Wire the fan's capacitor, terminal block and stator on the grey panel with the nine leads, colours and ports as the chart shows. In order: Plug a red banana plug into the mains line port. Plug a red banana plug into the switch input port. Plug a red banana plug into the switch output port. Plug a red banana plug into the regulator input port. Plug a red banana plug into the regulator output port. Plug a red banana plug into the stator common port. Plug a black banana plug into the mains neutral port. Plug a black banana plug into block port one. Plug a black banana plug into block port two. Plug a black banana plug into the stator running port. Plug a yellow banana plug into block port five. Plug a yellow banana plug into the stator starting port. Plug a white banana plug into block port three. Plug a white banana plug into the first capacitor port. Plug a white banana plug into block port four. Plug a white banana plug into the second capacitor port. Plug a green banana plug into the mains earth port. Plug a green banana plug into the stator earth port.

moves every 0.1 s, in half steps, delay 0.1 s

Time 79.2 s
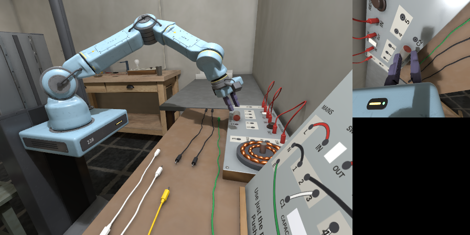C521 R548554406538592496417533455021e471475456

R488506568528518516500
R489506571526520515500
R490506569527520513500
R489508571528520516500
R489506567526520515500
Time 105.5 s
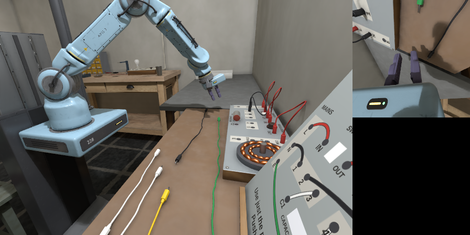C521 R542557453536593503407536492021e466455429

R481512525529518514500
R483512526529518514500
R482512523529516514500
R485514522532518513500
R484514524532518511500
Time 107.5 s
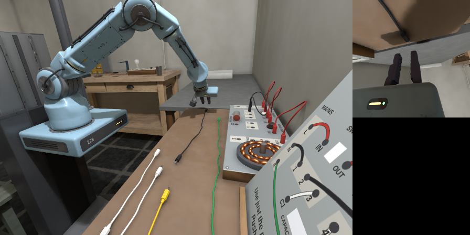C521 R532565468522584550408500540021e474467402

R501534498500488500500
R502532501500492500500
R502532501
R503530499
R503516499
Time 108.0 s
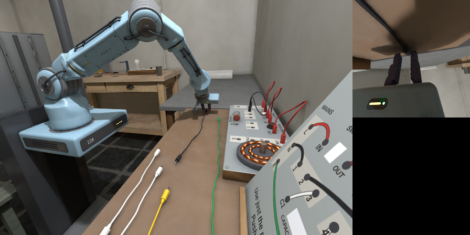C521 R532574467518584551406500533021e477475400

hold
R500500500
R500500500500500500479
R500502500
hold
hold
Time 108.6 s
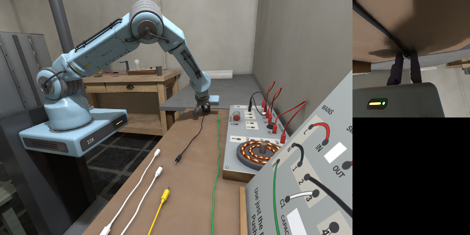C521 R532575467518584551406500533012e478477400

hold
hold
hold
hold
R501478498499498497500
R505456493495496496500
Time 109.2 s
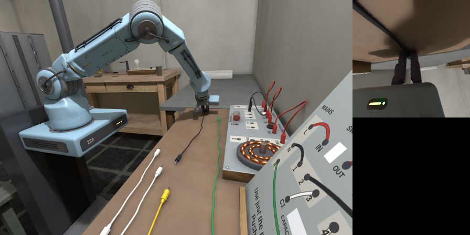C521 R532575467518584551406500533011e478477400

R511458487485492488500
R518474481477488482500
R520484478474486479500
R520488476474484479500
R522492477474484479500
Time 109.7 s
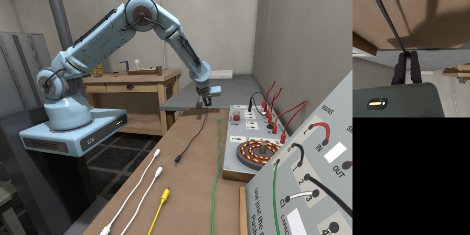C521 R536567463525588541404516523011e474466406

R521492478474484479500
R521492478474484479500
R522490477474482479500
R521490478476482480500
R520490478476482480500
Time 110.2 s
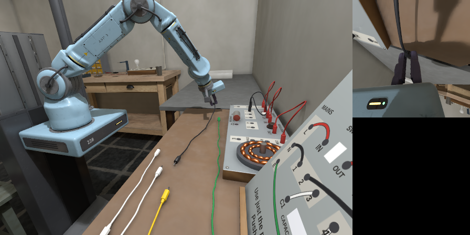C521 R542564457538590524408539500011e471461417

R520490478476480480500
R522490477475480481500
R520488476476480484500
R520488478474480483500
R520488476474478483500
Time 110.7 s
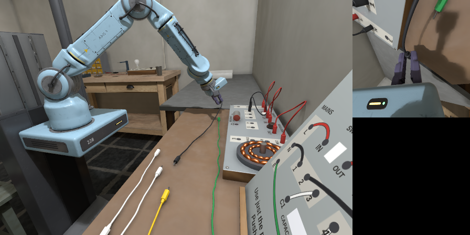C521 R548561451550586512419552473011e468458427

R521490478474478485500
R521488474473478487500
R520488478473480487500
R520488476471480486500
R520488476470480488500
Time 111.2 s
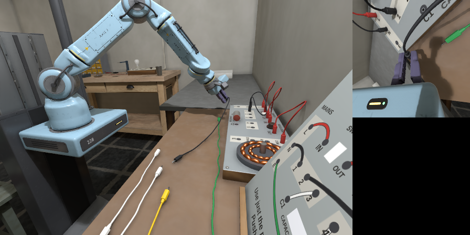C521 R554558444560580503435552445011e466458438

R520486476471480491500
R520486476470482490500
R520488476470484490500
R520488478470484490500
R519488473468484489500
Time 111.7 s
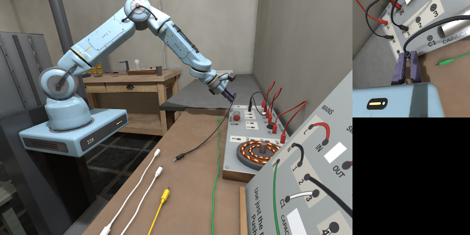C521 R559555438568573493452538421011e465462451

R520488478467484491500
R520488478467486491500
R521488474468488489500
R525492475468488489500
R532500474470488490500
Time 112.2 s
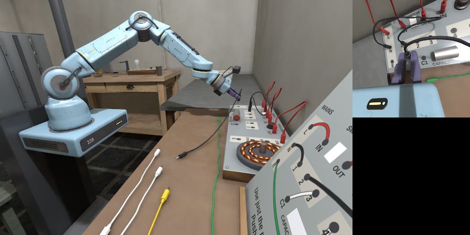C521 R565551431577562483467515407011e464472466

R542522476478492491500
R544540481489496496500
R530538488496498499500
R513528494
R502514501
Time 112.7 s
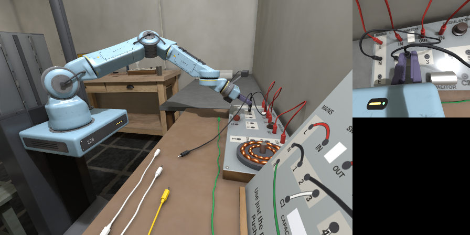C521 R575557425581554478474500403011e470490470

R500508500
hold
R500502500
hold
hold
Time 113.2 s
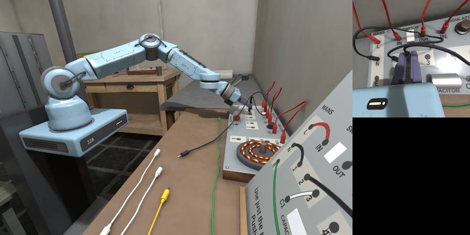C521 R575559425581554479474501403011e470492470

hold
hold
R500506500496500499500
R501512498494500498500
R503516499
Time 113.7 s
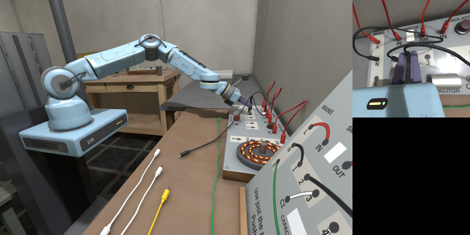C521 R575560425581554478474500403011e470493471

R501514498499500497500
R498512499
R499514502
hold
R500508500
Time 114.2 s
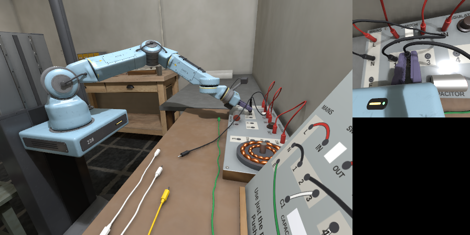C521 R575563425583552477474499403011e470499473

hold
hold
R500510500
R500518500
R500524500499500502500
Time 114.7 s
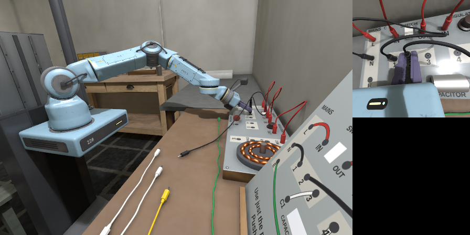C521 R575564425583552477474499403011e470500473

R502528501
hold
R500518500
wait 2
R500512500
R500504500
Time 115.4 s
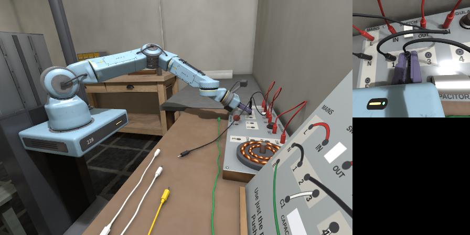C521 R575565425583551477474499403011e470502474

R500500500
R500498500
hold
hold
hold
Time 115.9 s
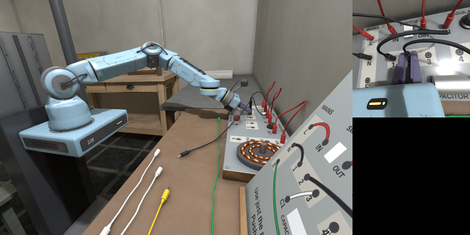C521 R575565425582552477474498403011e471501473

R500498500500500500510
hold
R500498500
hold
R497498501
R481488503
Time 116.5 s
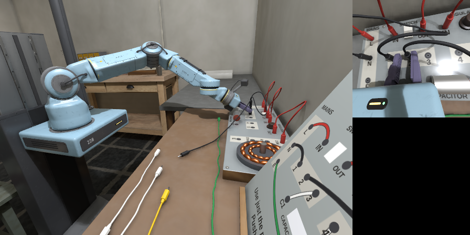C521 R575565425582552477474498403021e471500473

R463472507499498502500
R447456515496492511500
R438450516492488520500
R431452507490484524500
R429462493489480528500
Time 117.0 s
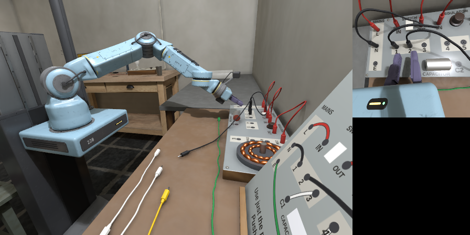C521 R564556428579558480480493402021e464486476

R433482467490480530500
R437498443492482531500
R441508431494484532500
R442512430495484535500
R444514428495484535500
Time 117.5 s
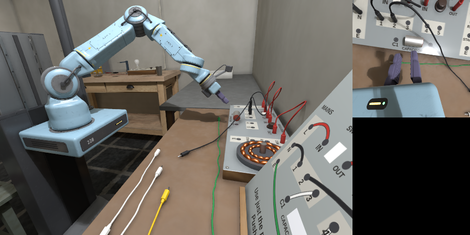C521 R546552418564576486501482402021e460464463

R447512434495484535500
R448512436495486535500
R452510438495490535500e517512483
R453510440494490536500
R452510442492490536500
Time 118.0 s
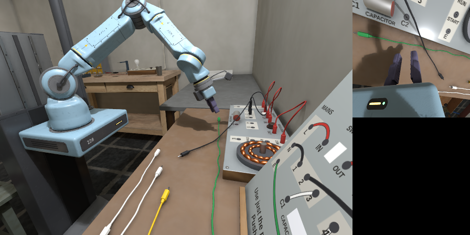C521 R532555400539592489520480404021e464460451

R454510443492490536500
R455508446492490536500
R457508446492490536500
R458508449492492536500
R459510451492492536500
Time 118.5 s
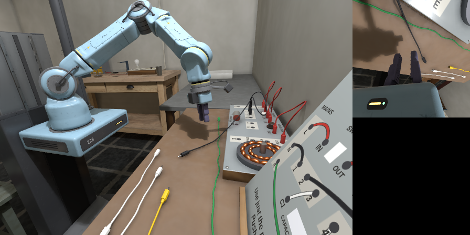C521 R519557385508599485536483408021e469466446

R460512454492492536500
R462516455491492533500
R466520456491492533500
R468520461492492531500
R475518471492492525500
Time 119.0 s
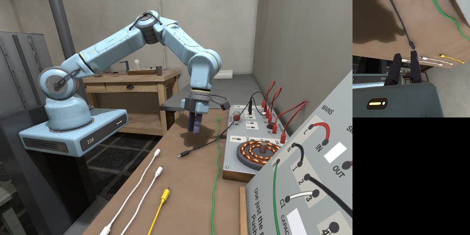C521 R508561372477594476548490413021e477476442

R482514480493496517500
R492508488496498509500
R496504494498498506500
R497502497
hold
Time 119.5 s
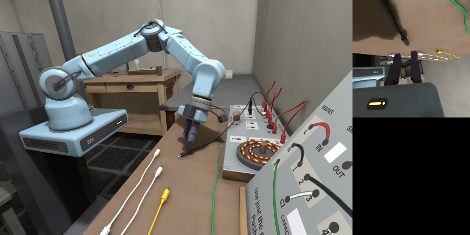C521 R504564366464589471553493415021e480483441

hold
hold
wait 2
R496510499501496509500
R493522497500492515500
R493532497500490517500
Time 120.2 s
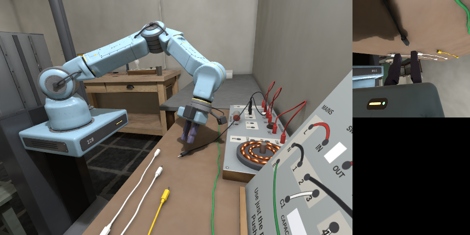C521 R503565366461587470555496416021e480485441

R492534499500490515500
R493538502501494509500
R497534503
R499520502
R500506500
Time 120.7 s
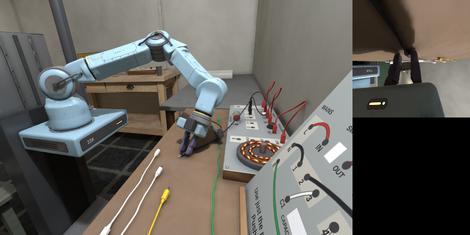C521 R502575366455583468560501420021e483493441

hold
R500500500500500500479
R500502500
hold
hold
hold
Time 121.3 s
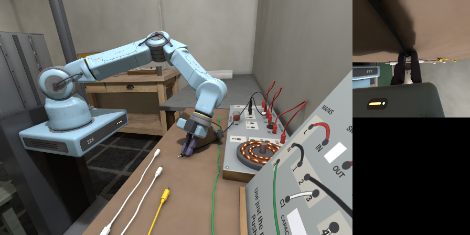C521 R502575366455583468560501420012e483493441

hold
hold
hold
R504478501499502497500
R508454501501504492500
R519452501503508482500
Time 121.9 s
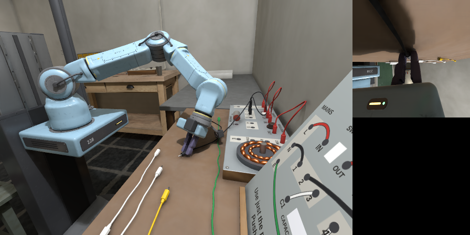C521 R502573366456584468559500419011e483492441

R532464502505512472500e488458491
R538474502504514467500
R538478502505516465500
R536484501507516466500
R538482502506516464500
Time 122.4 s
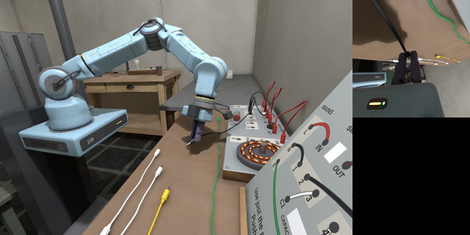C521 R510564367475594475548490413011e479481439

R538480502505516465500
R538480502505516465500
R538482502505514465500
R538480502505514465500
R540482501505516465500
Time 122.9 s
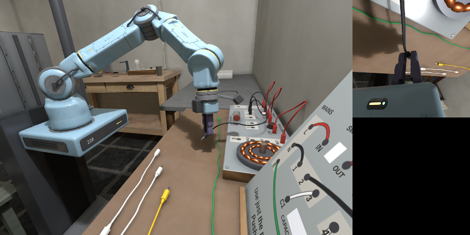C521 R521559367504598482530482406011e476471435

R540484501505516465500
R540484501505516465500
R540484501505514465500
R540486501505514465500e491484486
R539488500505516465500e493486486
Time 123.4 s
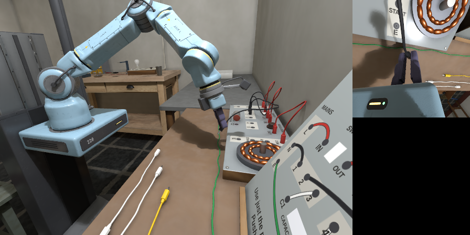C521 R532554368533593484509481402011e472464431

R540488501505516465500e493488484
R541490499505514465500e498492484
R542492502505514465500
R542492502505516465500
R542492502505514465500
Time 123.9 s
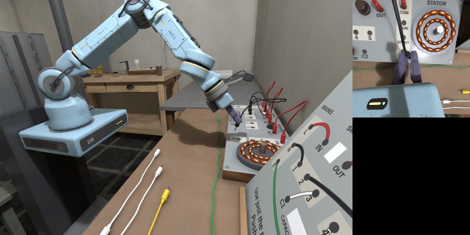C521 R543551368559579482488486402011e471462428

R545492501505514465500
R548496498505514465500
R551504497504514467500
R553524491503510475500
R552542488501506486500
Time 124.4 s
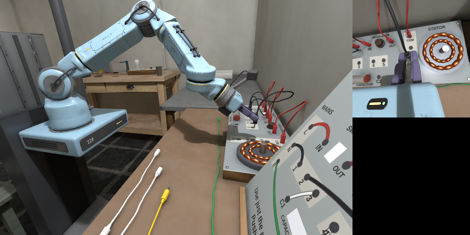C521 R556550368577558476472498404011e476471431

R534540490
R515528495
R504514500
R502508501
R500504500
